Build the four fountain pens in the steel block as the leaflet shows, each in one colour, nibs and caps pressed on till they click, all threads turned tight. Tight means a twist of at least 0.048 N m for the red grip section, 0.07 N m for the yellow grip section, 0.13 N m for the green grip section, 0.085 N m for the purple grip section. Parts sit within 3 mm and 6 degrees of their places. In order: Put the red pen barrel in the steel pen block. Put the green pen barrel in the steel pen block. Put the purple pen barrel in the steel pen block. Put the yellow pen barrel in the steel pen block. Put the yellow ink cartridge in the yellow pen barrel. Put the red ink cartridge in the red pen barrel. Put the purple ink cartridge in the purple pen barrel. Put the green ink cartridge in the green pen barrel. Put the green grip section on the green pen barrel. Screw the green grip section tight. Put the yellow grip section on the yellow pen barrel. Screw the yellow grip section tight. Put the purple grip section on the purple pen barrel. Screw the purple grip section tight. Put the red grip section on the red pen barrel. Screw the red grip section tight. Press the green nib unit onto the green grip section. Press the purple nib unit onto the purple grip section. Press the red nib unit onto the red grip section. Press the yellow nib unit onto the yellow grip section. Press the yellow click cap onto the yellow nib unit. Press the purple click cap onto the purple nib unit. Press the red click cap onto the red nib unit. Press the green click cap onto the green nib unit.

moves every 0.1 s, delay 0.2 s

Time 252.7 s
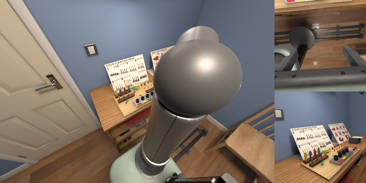C546 R558597355500600500584500554110e519521275

hold
B500496500
B500487500
B500474500
B500462500
B500452500
B500445500
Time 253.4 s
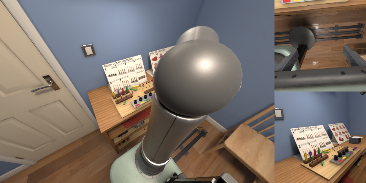C546 R558597355500600500584500554110e517521274

B500440500
B500438500
B500439500
B500443499
B500450499
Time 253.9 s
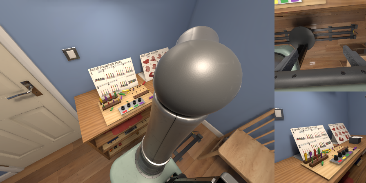C546 R558597355500600500584500554110e518521275

B500459500
B500469500
B500481500
hold
hold
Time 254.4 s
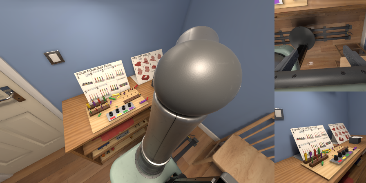C546 R558598355500600500584500554110e518521275

hold
hold
hold
R498500500
R487502502
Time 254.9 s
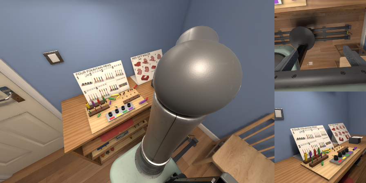C546 R558597355500600500584500554110e519521275

R473505503
R459508504499500499500
R450510506
R446510507499500500500
R445510506499500500500
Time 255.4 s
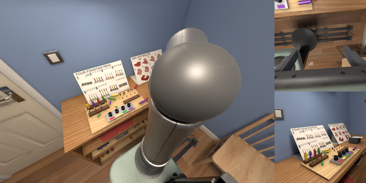C546 R541601357501600499584499554110e516521273

R444511506498500500500
R444511506
R445510507499499499500
R445510506
R445511507499500500500
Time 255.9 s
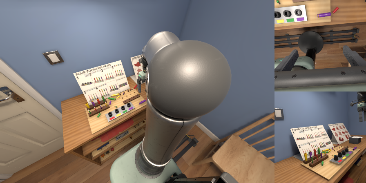C546 R513606360502600497584500554110e515521274

R445510507499500500500
R446510507499500500500
R448510506499500500500
R459508505
R470506503
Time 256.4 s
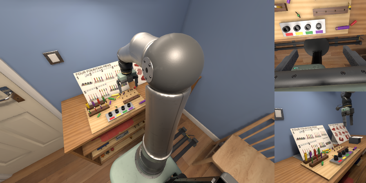C546 R480612364504600495584500554110e515522290

R485503501
R495501501
hold
hold
R488501502
